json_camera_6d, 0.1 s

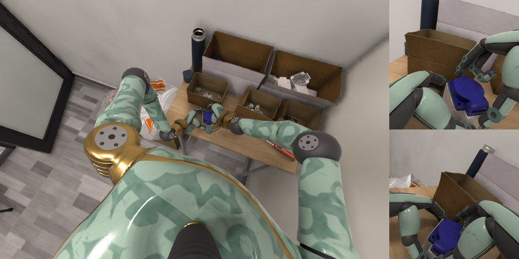R 61 -51 667, -31 30 90, -6 -95 29, 46, tips 12 -1 104, 13 79 105, 6 37 62. L 51 -39 697, 84 20 50, 4 90 -43, 60, tips 13 -4 104, 17 -75 105, 3 -77 105. Camera 666, 0 -36 -93
{"right": {"position": [0.061, -0.051, 0.667], "rotation": [-0.950, -0.035, -0.311, -0.060, -0.954, 0.293], "gripper": 0.046, "thumb": [0.012, -0.001, 0.104], "index": [0.013, 0.079, 0.105], "middle": [0.006, 0.037, 0.062]}, "left": {"position": [0.051, -0.039, 0.697], "rotation": [0.538, -0.386, -0.749, 0.041, 0.900, -0.434], "gripper": 0.060, "thumb": [0.013, -0.004, 0.104], "index": [0.017, -0.075, 0.105], "middle": [0.003, -0.077, 0.105]}}

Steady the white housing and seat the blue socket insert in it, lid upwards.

{"right": {"position": [0.062, -0.052, 0.665], "rotation": [-0.950, -0.035, -0.311, -0.061, -0.954, 0.294], "gripper": 0.046, "thumb": [0.012, 0.000, 0.104], "index": [0.013, 0.080, 0.105], "middle": [0.006, 0.037, 0.062]}, "left": {"position": [0.051, -0.039, 0.697], "rotation": [0.538, -0.387, -0.749, 0.041, 0.900, -0.435], "gripper": 0.045, "thumb": [0.013, -0.010, 0.104], "index": [0.017, -0.070, 0.105], "middle": [0.003, -0.075, 0.105]}}
